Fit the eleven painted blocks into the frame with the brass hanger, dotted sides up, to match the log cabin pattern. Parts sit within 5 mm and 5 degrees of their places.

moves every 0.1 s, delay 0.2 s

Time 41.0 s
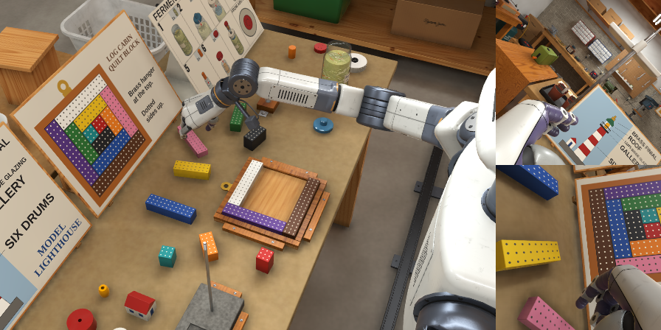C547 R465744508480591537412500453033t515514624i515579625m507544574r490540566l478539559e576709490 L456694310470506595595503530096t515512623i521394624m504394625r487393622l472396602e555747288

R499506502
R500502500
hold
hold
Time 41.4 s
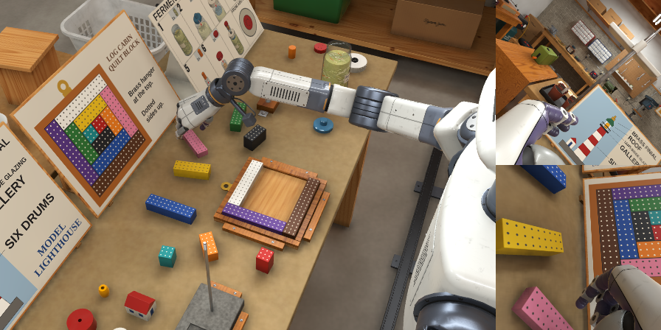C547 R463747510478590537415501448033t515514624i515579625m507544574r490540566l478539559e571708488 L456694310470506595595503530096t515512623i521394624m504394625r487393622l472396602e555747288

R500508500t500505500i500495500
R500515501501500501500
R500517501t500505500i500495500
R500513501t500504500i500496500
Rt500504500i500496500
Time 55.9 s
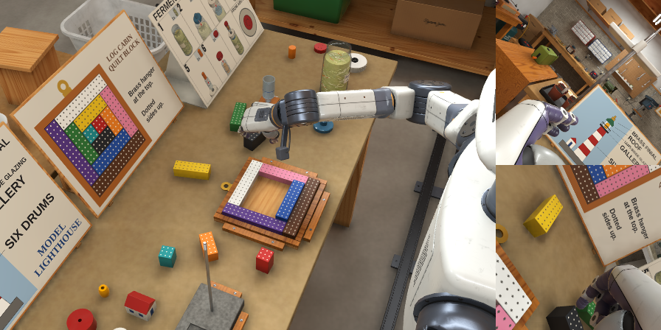C547 R506741501508591541403497526033t515514624i515580625m506544574r490540566l479540559e604709496 L456694310470506595595503530096t515512623i521394624m504394625r487393622l472396602e554748288

R480504551501495502500
R482506544501496501500
R488509531501497501500
R492510517
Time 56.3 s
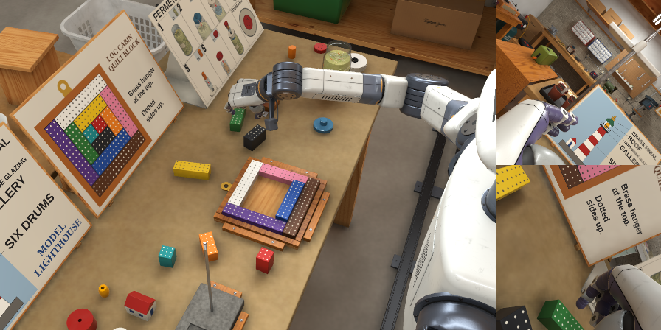C547 R497741523503591542402495518033t515514624i515580625m506544574r490540566l478539560e601707498 L456694310470506595595503530096t515512623i521394624m504394625r487393622l472396602e555748288

R497508507
hold
R500501500500499500500
hold
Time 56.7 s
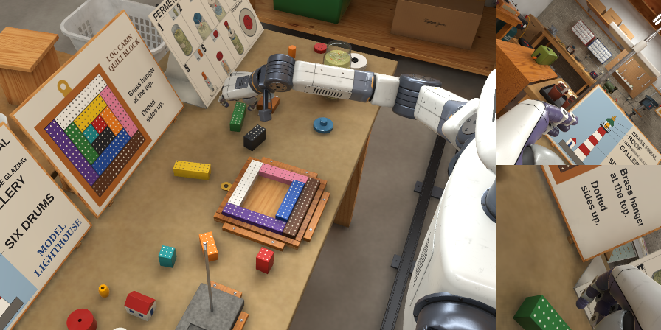C547 R493744532501590543401494516033t515514624i515580625m506544574r490541566l478539560e597707497 L456694310470506595595503530096t515512623i521394624m504394625r487393622l472396602e555748288

hold
hold
R500508500t500505500i500495500
R500516500
R500518499t500505500i500495500
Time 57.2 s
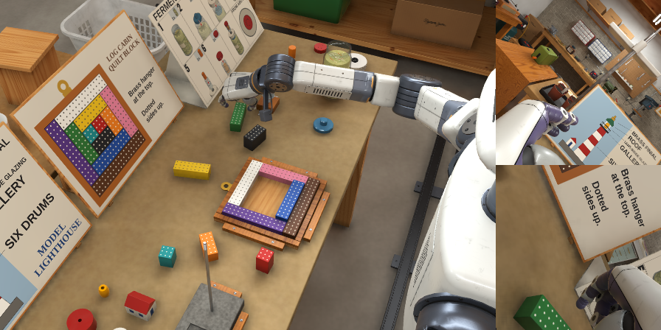C547 R493744532501591543401494515033t515514624i515580625m506544574r490541566l478539560e597707497 L456694310470506595595503530096t515512623i521394624m504394625r487393622l472396602e555748288

R500514499t500504500i500495500
R500507500t500504500i500495500
Ri500495500
Rt500504500i500495500
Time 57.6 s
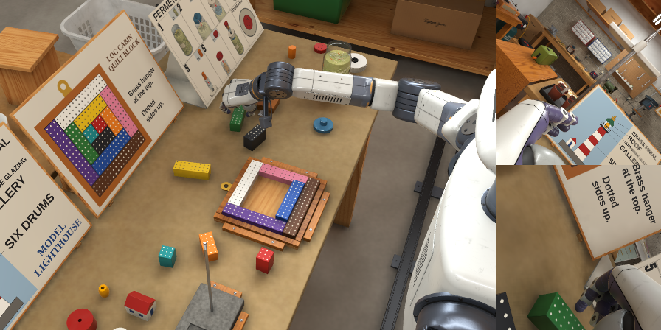C547 R493751532501591543401494515024t515520624i515573625m506544574r490541566l478539560e597709496 L456694310470506595595503530096t515512623i521394624m504394625r487393622l472396602e555748288

R500500500t500504500i500495500
Rt500504500i500495500
Rt500504500i500495500
Rt500501500i500499500
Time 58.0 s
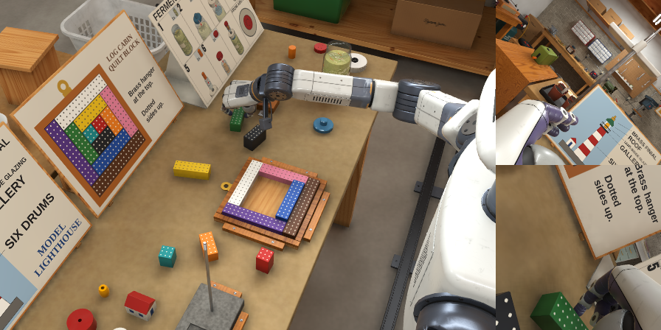C547 R493751532501590543401494515017t515524624i515568625m506544574r490541566l478539560e597709496 L456694310470506595595503530096t515512623i521394624m504394625r487393622l472396602e555748288

R500499500t501505499i501495499m500500499r500500499l501500499
R501493500t501510498i502489497m500500497r500500497l501500497
R501484498t501514496i502485495
R501471491500496500500m500500497r500500497
R503463481498491499500t501515496m500500497r500500497l501501497
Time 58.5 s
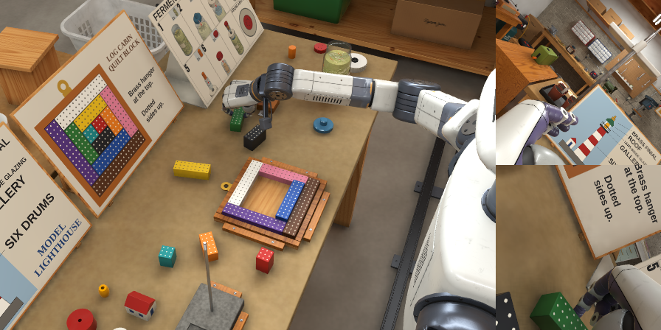C547 R493749532501591543401494515015t515526624i516566625m506544572r490540565l479539558e598708497 L456694310470506595595503530096t515512623i521394624m504394625r487393622l472396602e555748288

R507468465496483498500m500500497
R510480450495476498500m500500497r500500497
R511492440495471498500m500500497r500500497l500500498
R512498437495469499500
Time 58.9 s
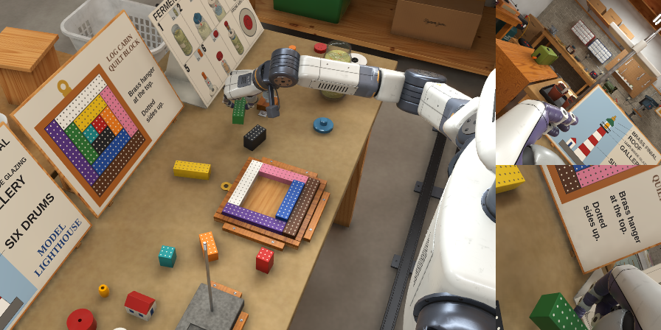C547 R494738524497591540400495503014t515526624i515565625m506544569r490540562l479540555e601704499 L456694310470506595595503530096t515512623i521394624m504394625r487393622l472396602e555748288

R512500436496468500500m500500497r500501497l500500498
R512500435497468500500
R512500436498468501500m500500497r500501498l500501498
R512501436499468502500e504498500
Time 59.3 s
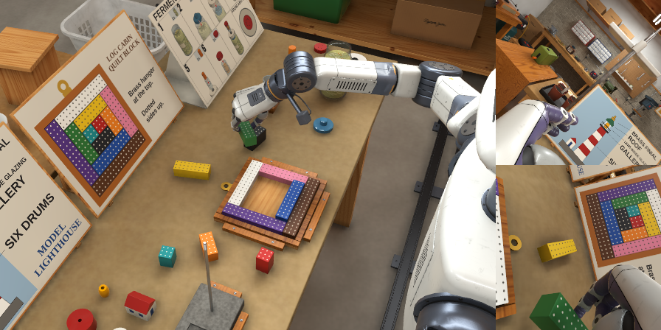C547 R499736496481594530410496457014t515526624i515565625m506544566r490541558l479540553e610700501 L456694310470506595595503530096t515512623i521394624m504394625r487393622l472396602e555748288

R512502436500468503500
R511502437501469503500m500501499r500501499l500501499
R510504442502472503500
R509506451502476504500
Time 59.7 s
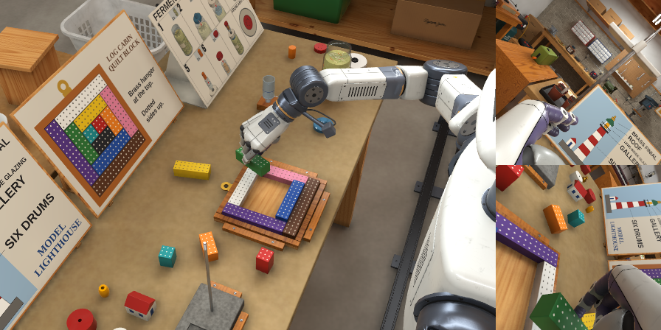C547 R503735473469593521432494427014t515526624i515565625m507544563r490541557l478541551e611700501 L456694310470506595595503530096t515512623i521394624m504394625r487393622l472396602e555747288

R506509466501483503500
R504510481500491502500
R501507493500496501500
hold
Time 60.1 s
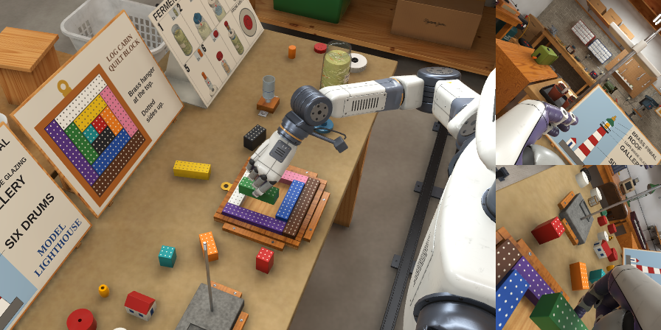C547 R507738453459591511462494408015t515526624i515565625m507545563r490542556l478541551e608705499 L456694310470506595595503530096t515512623i521394624m504394625r487393622l472396602e555747288

hold
R500500500
hold
R500501500501501499500
R499502499502501499500
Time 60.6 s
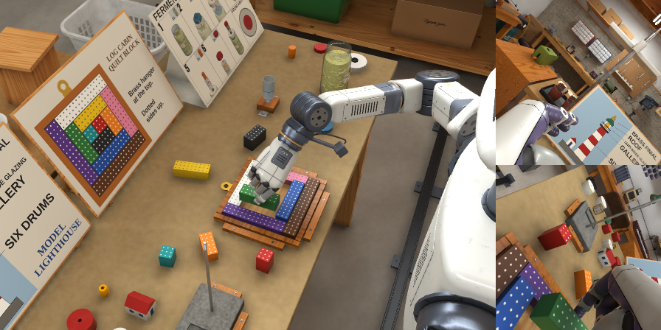C547 R507740451458590510464494407015t515526624i515565625m507545563r490542556l478541551e608705499 L456694310470506595595503530096t515512623i521394624m504394625r487393622l472396602e555747288

R499503498502501499500
R499503499
R500504500
R500506500
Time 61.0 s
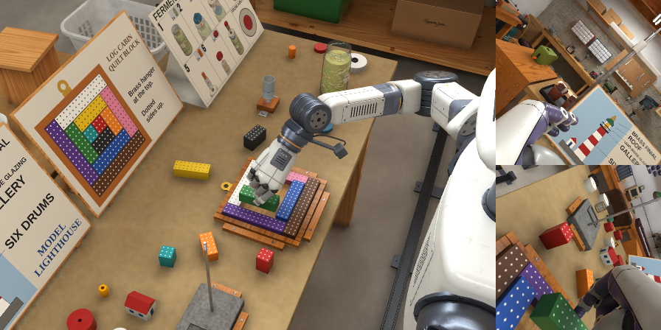C547 R507740451459591512463496407015t515526624i515565625m507545563r490542556l478541551e607706498 L456694310470506595595503530096t515512623i521394624m504394625r487393622l472396602e555747288

R501507500
R502506500
R502505500
R501506499
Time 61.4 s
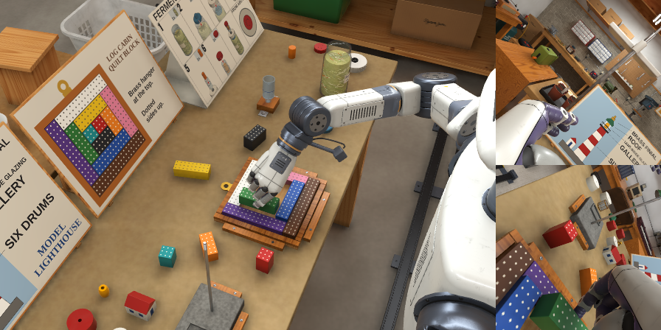C547 R507743451460591513463496407015t515526624i515565625m507545563r490542556l478541551e608706498 L456694310470506595595503530096t515512623i521394624m504394625r487393622l472396602e555747288

R500508500
R500510500
R500509499
R499506498
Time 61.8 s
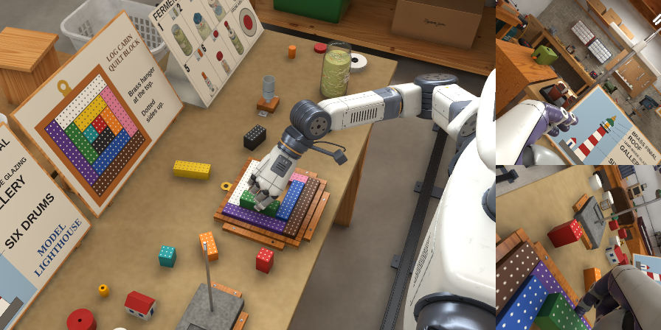C547 R507746451460591513462496407015t515526624i515565625m507545563r490542556l478541551e608707497 L456694310470506595595503530096t515512623i521394624m504394625r487393622l472396602e555747288

R499503498
R500502498
R500501499
hold
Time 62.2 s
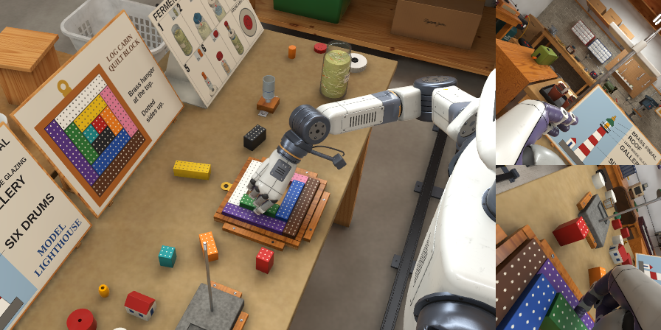C547 R507748451460591513463496407015t515526624i515565625m507545563r490542556l478541551e608708497 L456694310470506595595503530096t515512623i521394624m504394625r487393622l472396602e555747288

hold
Rt500508499i501493499
Rt500499500i500499500
Rt500498500i500502500
R500499500t500496500i500504500
R498493501t500491500i500512500m500499503r500499502l500499501
R494486505500499500500t500490500i500513500m500499507l501498505
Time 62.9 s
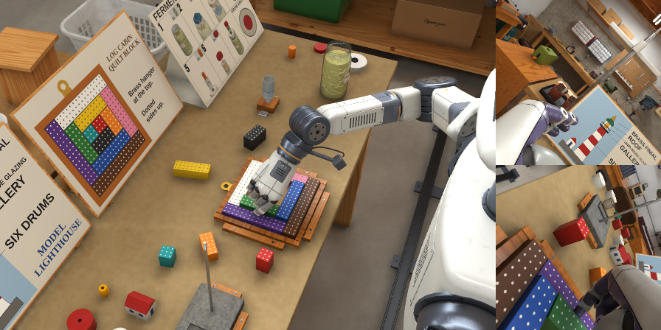C547 R507748450460591513463496407018t515523624i515566625m507545563r490542556l478541551e608708497 L456694310470506595595503530096t515512623i521394624m504394625r487393622l472396602e555747288

R481482515500497500500t500493500i500509500m500498507r500499506l500499504
R468483527499494499500m500499507l501498504
R456489536499492499500m500500505l500499504
R451495541499492500500r500500502l500499504
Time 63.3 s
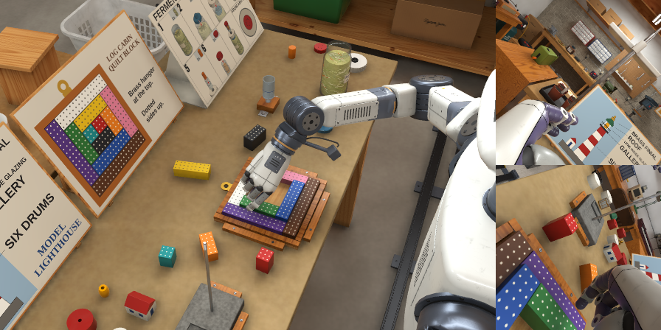C547 R502743454459591512465496406032t515514624i515579625m507543569r490541560l478540555e605707497 L456694310470506595595503530096t515512623i521394624m504394625r487393622l472396602e555747288

R448499543499491501500m500501502r500500502
R448500543499491501500l501500502
R451503540500492501500r500500502
R457506535501493500500
